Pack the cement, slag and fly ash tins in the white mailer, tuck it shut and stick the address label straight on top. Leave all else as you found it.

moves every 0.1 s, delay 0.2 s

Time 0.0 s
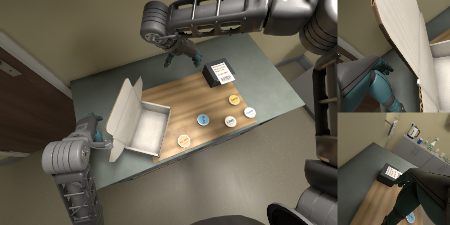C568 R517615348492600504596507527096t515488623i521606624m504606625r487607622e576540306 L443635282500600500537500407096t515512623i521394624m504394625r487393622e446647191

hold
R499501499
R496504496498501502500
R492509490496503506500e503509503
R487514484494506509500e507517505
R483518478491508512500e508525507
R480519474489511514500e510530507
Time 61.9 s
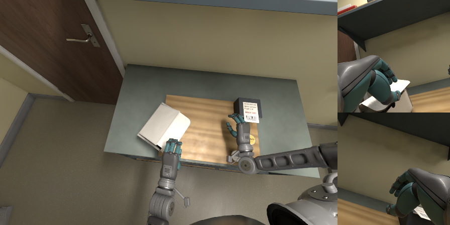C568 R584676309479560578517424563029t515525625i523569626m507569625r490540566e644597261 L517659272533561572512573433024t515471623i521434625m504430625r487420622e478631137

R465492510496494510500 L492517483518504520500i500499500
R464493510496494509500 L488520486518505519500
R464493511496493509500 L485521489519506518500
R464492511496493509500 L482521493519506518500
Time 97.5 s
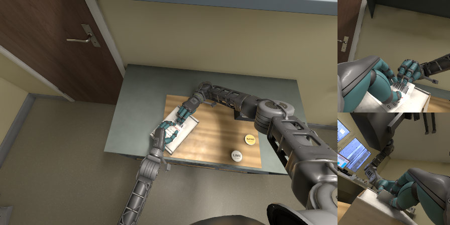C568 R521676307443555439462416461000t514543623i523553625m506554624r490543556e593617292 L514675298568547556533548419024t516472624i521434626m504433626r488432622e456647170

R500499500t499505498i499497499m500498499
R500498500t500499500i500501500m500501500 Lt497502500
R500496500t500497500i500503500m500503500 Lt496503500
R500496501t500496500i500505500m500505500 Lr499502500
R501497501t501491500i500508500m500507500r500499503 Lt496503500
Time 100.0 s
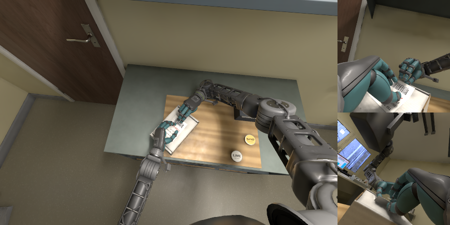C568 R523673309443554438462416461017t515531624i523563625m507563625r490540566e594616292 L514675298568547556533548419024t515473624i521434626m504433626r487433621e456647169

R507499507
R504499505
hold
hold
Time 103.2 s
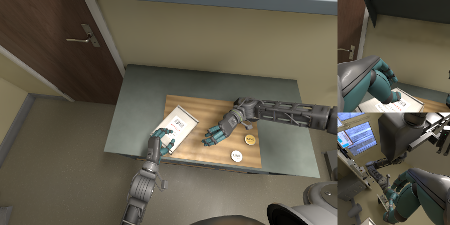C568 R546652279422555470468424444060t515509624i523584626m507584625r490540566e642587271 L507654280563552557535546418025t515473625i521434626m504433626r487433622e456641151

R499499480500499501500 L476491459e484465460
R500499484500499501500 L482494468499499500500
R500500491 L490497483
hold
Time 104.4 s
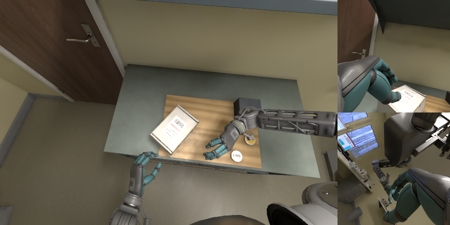C568 R546651268422554469470423443060t515509624i523584626m507584625r490540566e645584268 L494650258561553558538545419025t515473625i521434626m504433626r487433622e447622126

hold
hold
hold
hold
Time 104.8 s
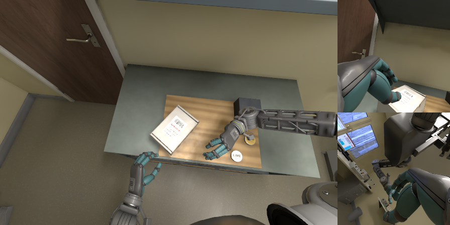C568 R546651268422554469470423443060t515509624i523584626m507584625r490540566e645584268 L494650258561553558538545419025t515473625i521434626m504433626r487433622e447622126

done
